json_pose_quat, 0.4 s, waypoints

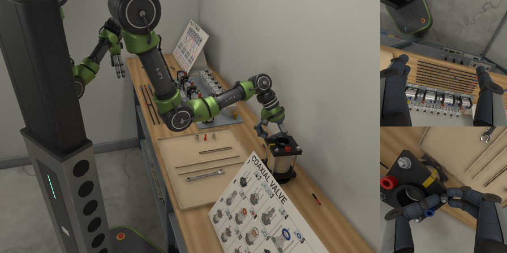R 505 -486 1029, 0 0 -100, -16 99 0, 13, tips 0 -15 129, 12 14 130, -12 15 131. L 414 320 1136, 0 0 -100, 42 91 0, 126, tips 0 75 145, 12 -74 147, -12 -74 147. Base. Camera -518 -900 1780, 65 52 -55, 63 -78 1
{"right": {"position": [0.505, -0.486, 1.029], "rotation": [0.000, -0.082, 0.997, 0.002], "gripper": 0.013, "thumb": [0.000, -0.015, 0.129], "index": [0.012, 0.014, 0.130], "middle": [-0.012, 0.015, 0.131]}, "left": {"position": [0.414, 0.320, 1.136], "rotation": [0.001, 0.216, 0.976, 0.000], "gripper": 0.126, "thumb": [0.000, 0.075, 0.145], "index": [0.012, -0.074, 0.147], "middle": [-0.012, -0.074, 0.147]}, "base": [0.000, 0.000, 0.000]}

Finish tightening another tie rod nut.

{"right": {"position": [0.505, -0.486, 1.028], "rotation": [0.000, -0.083, 0.997, 0.002], "gripper": 0.003, "thumb": [0.000, -0.011, 0.129], "index": [0.012, 0.009, 0.130], "middle": [-0.012, 0.010, 0.131]}}
